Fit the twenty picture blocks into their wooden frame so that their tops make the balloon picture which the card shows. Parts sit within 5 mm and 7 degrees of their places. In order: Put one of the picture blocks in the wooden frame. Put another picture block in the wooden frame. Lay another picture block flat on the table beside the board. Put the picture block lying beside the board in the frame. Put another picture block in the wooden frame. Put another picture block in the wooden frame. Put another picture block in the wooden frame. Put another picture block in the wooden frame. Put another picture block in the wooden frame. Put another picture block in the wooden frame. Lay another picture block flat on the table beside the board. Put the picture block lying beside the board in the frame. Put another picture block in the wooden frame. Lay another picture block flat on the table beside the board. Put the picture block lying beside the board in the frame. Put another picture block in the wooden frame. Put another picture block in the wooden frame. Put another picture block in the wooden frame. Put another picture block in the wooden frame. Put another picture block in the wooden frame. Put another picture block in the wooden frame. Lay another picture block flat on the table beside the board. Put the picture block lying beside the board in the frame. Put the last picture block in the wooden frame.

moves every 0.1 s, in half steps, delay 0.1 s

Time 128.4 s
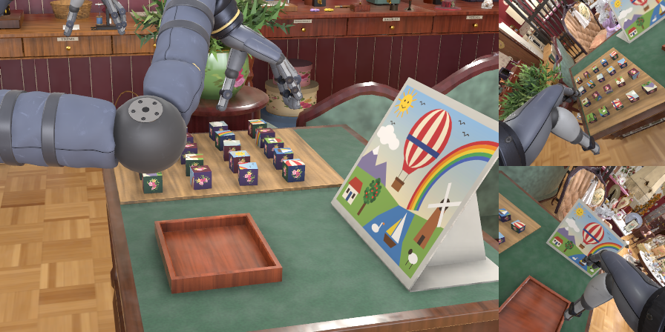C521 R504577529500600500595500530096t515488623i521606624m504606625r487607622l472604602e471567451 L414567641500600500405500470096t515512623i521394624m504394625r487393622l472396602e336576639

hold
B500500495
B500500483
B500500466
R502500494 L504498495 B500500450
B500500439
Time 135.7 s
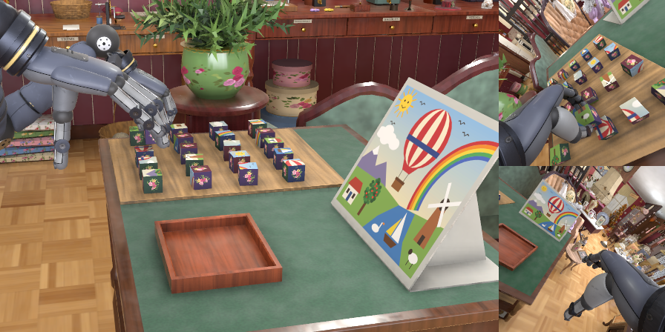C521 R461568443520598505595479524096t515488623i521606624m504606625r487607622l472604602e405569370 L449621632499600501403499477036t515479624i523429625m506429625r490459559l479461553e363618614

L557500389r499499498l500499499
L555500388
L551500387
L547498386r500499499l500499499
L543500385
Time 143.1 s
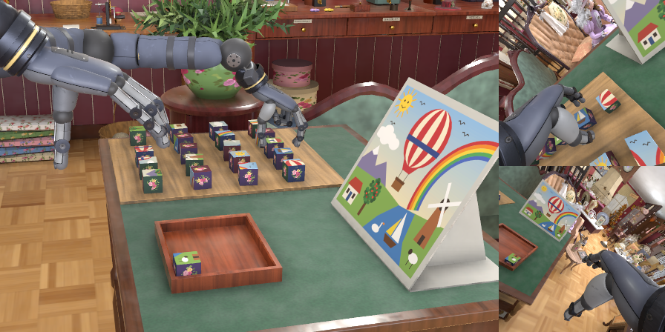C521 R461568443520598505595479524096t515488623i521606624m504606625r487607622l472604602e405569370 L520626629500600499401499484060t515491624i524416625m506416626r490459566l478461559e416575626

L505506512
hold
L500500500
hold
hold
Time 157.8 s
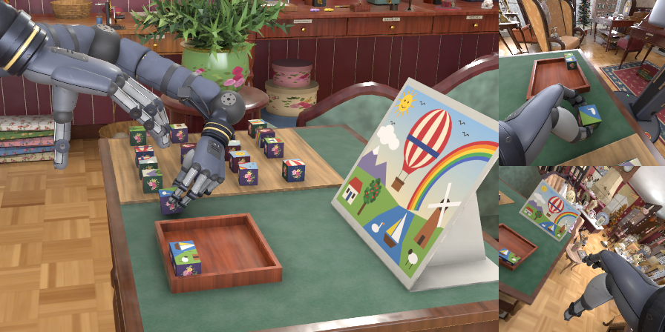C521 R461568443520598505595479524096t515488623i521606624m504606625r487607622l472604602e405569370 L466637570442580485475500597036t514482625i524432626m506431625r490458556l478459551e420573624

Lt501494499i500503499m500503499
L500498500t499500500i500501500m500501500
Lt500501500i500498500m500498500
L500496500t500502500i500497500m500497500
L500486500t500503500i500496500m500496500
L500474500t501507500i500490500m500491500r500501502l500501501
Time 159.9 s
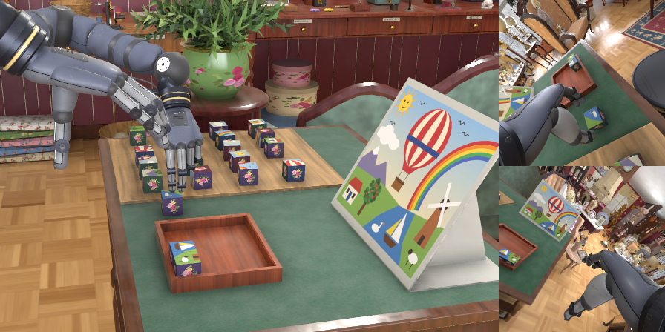C521 R461568443520598505595479524096t515488623i521606624m504606625r487607622l472604602e405569370 L465628571500600501475499597060t515491625i523416626m506416625r490460566l479461559e396565635

L494502498498504499500t500496500i500505500m500505500
L490506499498508499500
L492514500500506500500t500496500i500505500m500505500
L498524499t500496500i500505500m500505500
L500528500t500496500i500505500m500505500
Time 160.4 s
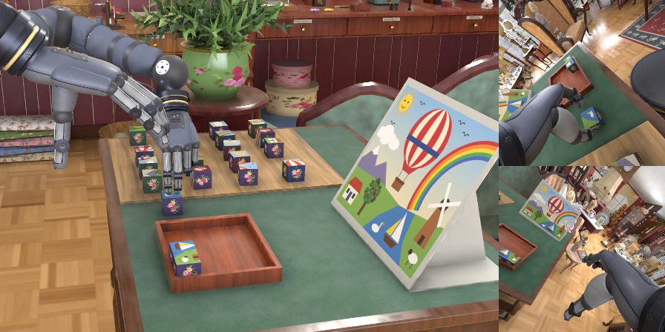C521 R461568443520598505595479524096t515488623i521606624m504606625r487607622l472604602e405569370 L463630571500600500479500598051t515487625i523421626m506421625r490460566l479461559e396565635

L500528500t500496500i500505500m500505500
L500522500t500496500i500505500m500505500
L500514500t500496500i500506500m500505500
Lt500495500i500505500m500505500
L500500500t500499500i500501500m500502500
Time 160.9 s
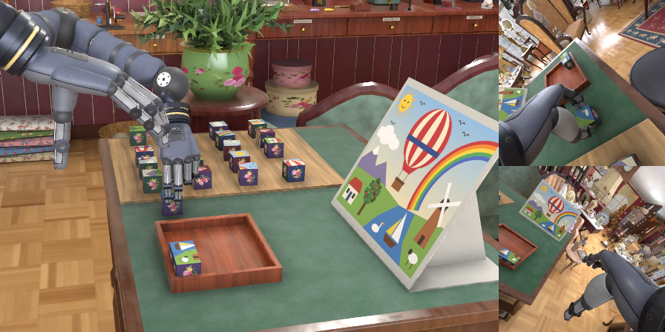C521 R461568443520598505595479524096t515488623i521606624m504606625r487607622l472604602e405569370 L463636571500600500479500598037t515482625i523429626m506429626r490460566l479461559e397566635

L500490500t500495499i500502499m500502499
L500474500t501491498i500504499m500503498r500500498l500500498
L501446496t501488498i500505499m500504498r500500497
L501428488498500499500i500506499m500505499l501500497
L504436468494500498500i499506499r500500497
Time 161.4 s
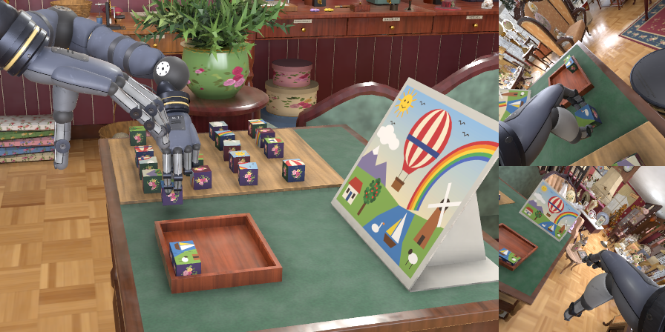C521 R461568443520598505595479524096t515488623i521606624m504606625r487607622l472604602e405569370 L464626570500600500479500598036t515480624i524430625m507429625r490460563l479461557e396564635

L511456445490498497500r500500497l501499497e524494496
L515478421486498498500r500500497e540500490
L520492404482498497500e552504485
L518500395481498495500r500499497l500500498e558512478
L520500394481498495500e560510477
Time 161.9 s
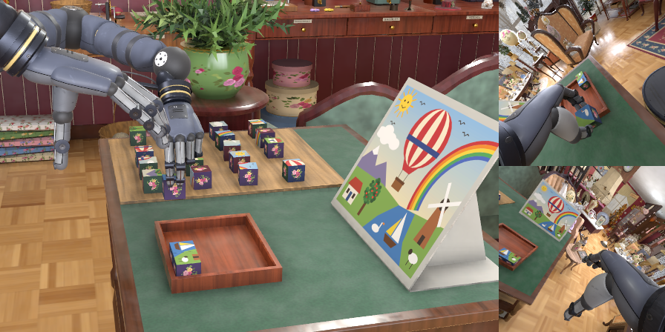C521 R461568443520598505595479524096t515488623i521606624m504606625r487607622l472604602e405569370 L467620551502599488478512597036t515480624i523430625m507429625r490460560l479460554e404565633

L517502397481498495500
L518502403481496495500r500499498l500499498
L513504423485496496500
L509506444488498497500
L506508471r499499499l500499499
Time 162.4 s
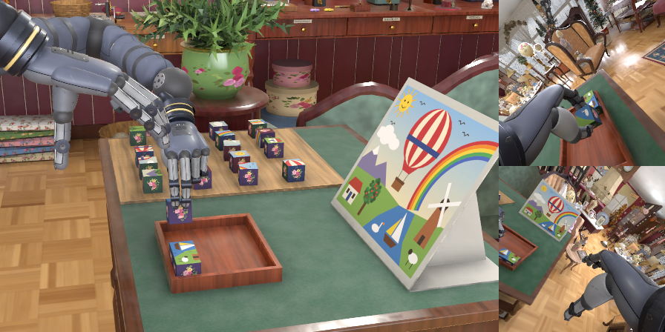C521 R461568443520598505595479524096t515488623i521606624m504606625r487607622l472604602e405569370 L472621525506596473476528593036t515480624i523430625m507429625r491459557l479459551e420569625

L503506488
hold
hold
hold
L499506498498500499500
L499512498
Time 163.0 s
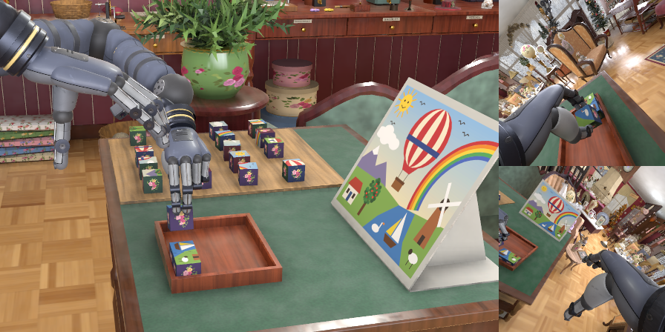C521 R461568443520598505595479524096t515488623i521606624m504606625r487607622l472604602e405569370 L472621524507596472476529593036t515480624i523430625m507429625r490458556l478458551e421570624

L501520498498498499500
L502528501
L500534500
L498534499
L499528498e505506495
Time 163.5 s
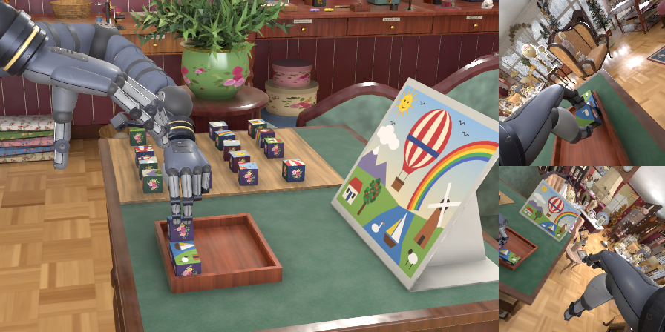C521 R461568443520598505595479524096t515488623i521606624m504606625r487607622l472604602e405569370 L472628523507595471476530592036t515480624i523430625m507429625r490458556l478458551e422573624

L497520495e508500494
L497512495
L497508497
L499506498
hold
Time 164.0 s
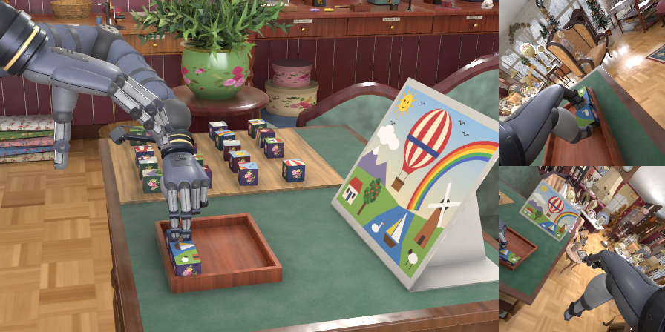C521 R461568443520598505595479524096t515488623i521606624m504606625r487607622l472604602e405569370 L472633522507595471476530592036t515480624i523430625m507429625r490458556l478458551e423573623

L500502500
hold
L500500500
hold
Lt501492499i500504499m500504499r500499500
Lt500497500i500501500m500501500
L500498500t500501500i500499500m500499500r500501500
Lt500502500i500498500m500498500r500501500
L500496500t500503500i500497500m500497500
L500486500t500504500i500496500m500496500
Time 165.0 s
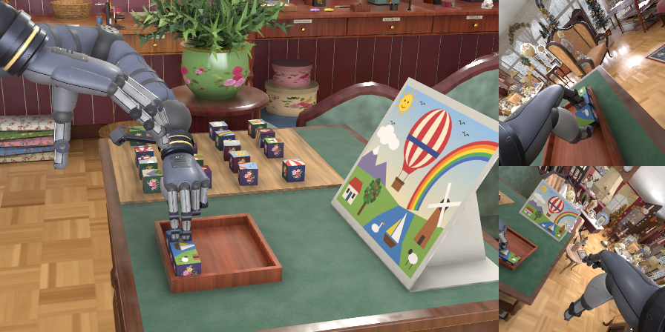C521 R461568443520598505595479524096t515488623i521606624m504606625r487607622l472604602e405569370 L472633522507595471476530592039t515482625i524428626m507428626r490458556l478458551e423573623

L500474500t500510500i500488500m500488500r500501502l501502502
L500460500t500507500r500501506l500502505
L499454504r500501505l500501504
L501468519502492501500l500501506
L502486538502480501500r500500502
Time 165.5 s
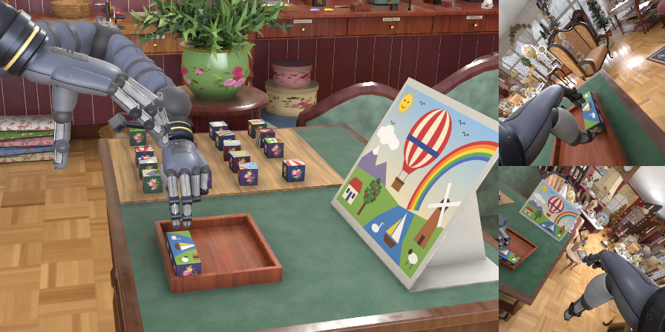C521 R461568443520598505595479524096t515488623i521606624m504606625r487607622l472604602e405569370 L472625522508595471476530592060t515491625i524416626m507416626r490460561l478460555e422571624

L503496567502462501500r500500502l501501504
L502500594503448503500r500500502
L500500614505436503500r500500502
L498500624507430506500r500500502
L495500627505428505500r500500502
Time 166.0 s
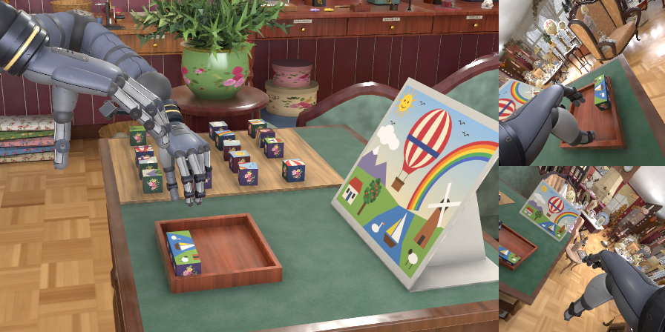C521 R461568443520598505595479524096t515488623i521606624m504606625r487607622l472604602e405569370 L473624542516596478443527577061t515491625i524416626m507415626r490460564l479461559e404566633

L493500626505428505500
L491500626504426507500
L487500625504426507500
Re498500499 L483500624504426507500e431494502
L479500623502426509500e440500500
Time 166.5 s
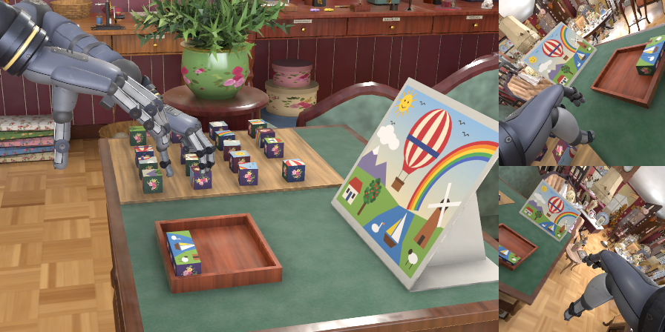C521 R461568443520598505595479524096t515488623i521606624m504606625r487607622l472604602e405569370 L471624577519598494405520526061t515491625i524416626m507415626r490460566l479461560e380561638

L474500621500426508500e447500498
L469502622500426508500
L467502622500426508500
L463502621498428508500
L457502621498428508500
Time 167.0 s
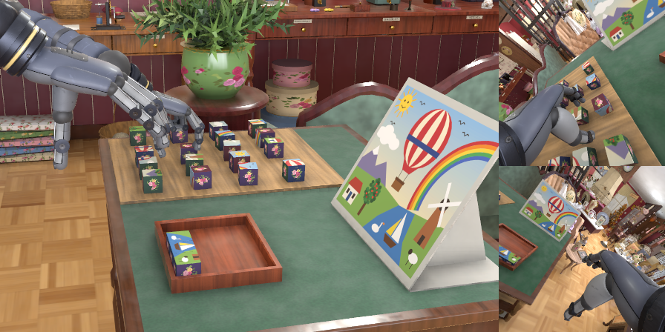C521 R461568443520598505595479524096t515488623i521606624m504606625r487607622l472604602e405569370 L462624613512599505412513454061t515491625i524416626m507415626r490460566l479461560e364560637

L453500620496426507500e478504496
L449500619496426507500e480506497
L445502618494426507500e488504497
L442502615494426507500e488502499
L438500614493428504500e490502497
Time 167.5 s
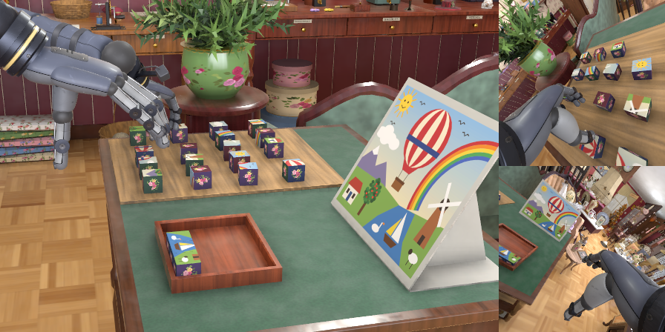C521 R461568443520598505595479524096t515488623i521606624m504606625r487607622l472604602e405569370 L450624641504600506453507412061t515491625i524416626m507415626r490460566l479461560e359561636

L435500609493430504500e494502498
L436502601493434502500e498502499
L448510579496448501500e502504501
L462518556498464501500
L480520530499480502500
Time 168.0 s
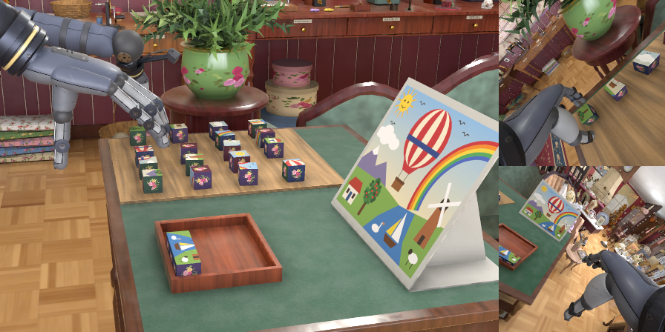C521 R461568443520598505595479524096t515488623i521606624m504606625r487607622l472604602e405569370 L434624668501600500511500401061t515491625i524416626m507415626r490460566l479461560e356561635

L491516512499490502500
L498510501
hold
hold
hold
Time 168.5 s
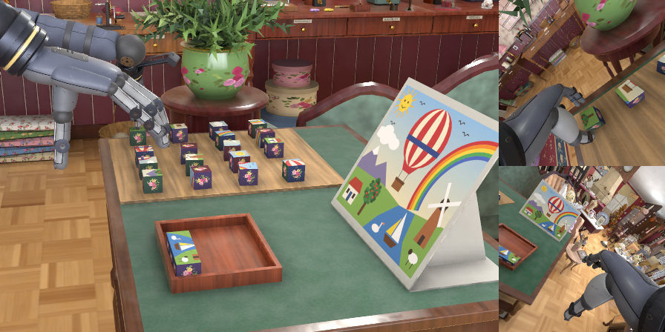C521 R461568443520598505595479524096t515488623i521606624m504606625r487607622l472604602e405569370 L431628672500600500521500402061t515491625i524416626m507415626r490460566l479461560e358562636

L502508501t500495500i500505500m500505500
L502516501501502498500
L500522500i500505500m500505500
L498522499500500500500t500496500i500505500m500506500
L500518500t500496500i500505500m500506500
L500514500t500496500i500505500m500506500
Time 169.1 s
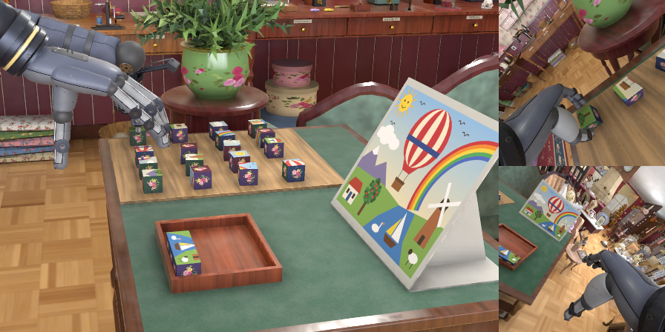C521 R461568443520598505595479524096t515488623i521606624m504606625r487607622l472604602e405569370 L431633672500600500521500402047t515485625i524423626m507423626r490460566l479461560e359561636

Lt500496500i500506500m500506500
Lt500496500i500506500m500506500
Lt500496500i500506500m500506500
L501498498t500499500i500501500m500502500
L501488498t500494499i500502499m500502499r500500499l500499499
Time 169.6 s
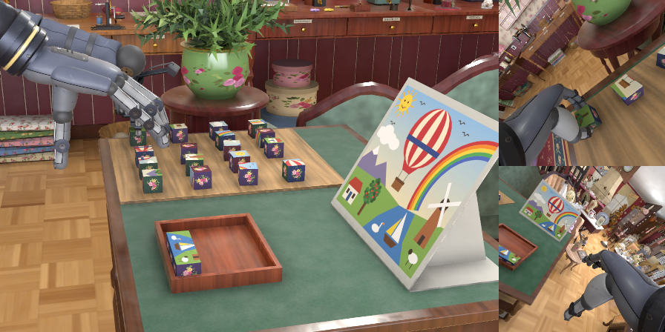C521 R461568443520598505595479524096t515488623i521606624m504606625r487607622l472604602e405569370 L431634672500600500521500402037t515482625i524429626m507430626r490460566l479461560e359561636

L500474500t501489498i499504499m499504498r500500497l500500498
L503450497500504500500t501488498l501500497
L507432489502508501500t501488498i499506499m500507498r500500497l501500497
L520442470502520501500r500500497
L536466450504534501500t500489498r500500497l501500497e496506501
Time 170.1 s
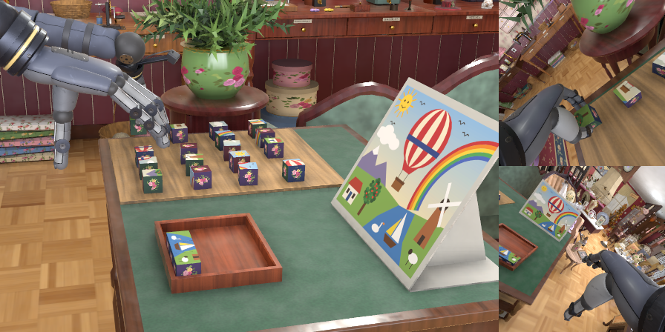C521 R461568443520598505595479524096t515488623i521606624m504606625r487607622l472604602e405569370 L432623671500600501516501401036t515480624i523430626m506430626r490460562l479461556e356561635

L550488429504550499500r500500497
L559498412506562500500
L559500404506566500500m499506498r500499497l500499498
L559500398505568497500
L555500397505570497500
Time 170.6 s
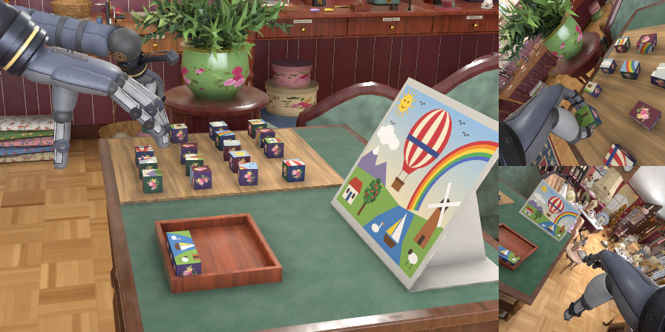C521 R461568443520598505595479524096t515488623i521606624m504606625r487607622l472604602e405569370 L446620649502600505466506406036t515481624i523430626m506430626r491460558l479460553e357560636

L553500396505572495500r499499499l500499499e508504502
L548500397503570495500
L543500395503570495500
L539500394502570494500r500499499l500499499
L537500394502570494500
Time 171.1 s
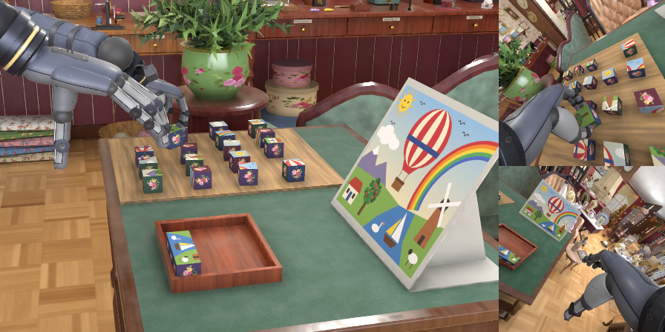C521 R461568443520598505595479524096t515488623i521606624m504606625r487607622l472604602e405569370 L458620625508599507420511441036t515481624i523430626m506430626r490459557l479459552e360560636

L533500393500570492500
L529500392500570492500
L525500393500570494500e536508505
L521500392498570493500
L519500391496570493500
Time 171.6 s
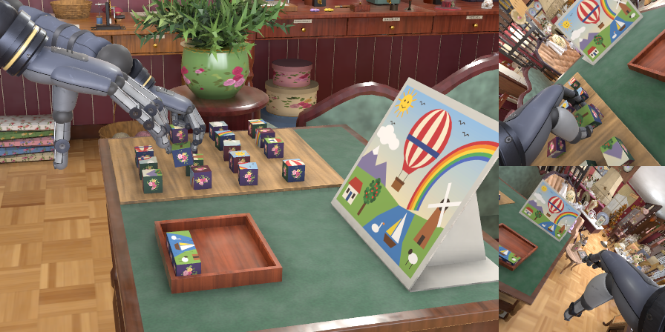C521 R461568443520598505595479524096t515488623i521606624m504606625r487607622l472604602e405569370 L467620596517599501401517501036t515481624i523430626m506430626r490458556l478458551e367560637

L515502390496570493500
L513500390496570493500
L509500389495570495500
L505500388495570497500
L503500387493570496500
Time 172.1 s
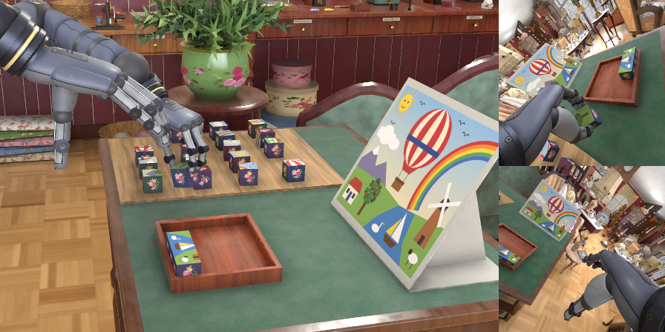C521 R461568443520598505595479524096t515488623i521606624m504606625r487607622l472604602e405569370 L471620566518597487423523560036t515481624i523430626m506430626r490458556l478458551e384562637

L499500388493568496500
L497500396493562496500
L494502415495550497500
L495506441497536497500e559514474
L496506468498520499500e536506483
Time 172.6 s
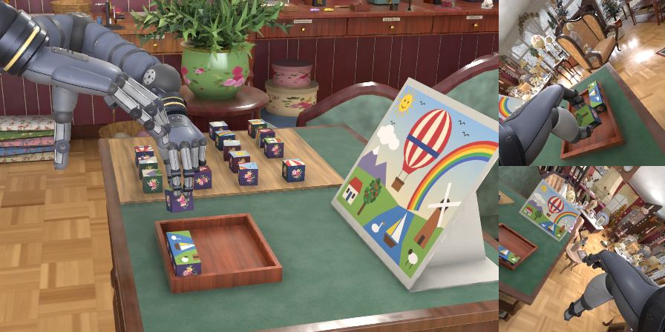C521 R461568443520598505595479524096t515488623i521606624m504606625r487607622l472604602e405569370 L470620537509596473468528590036t515481624i523430626m506430626r490458556l478458551e408568631

L499506487e514502493
L499504498500502500500
hold
hold
L501504498498502499500
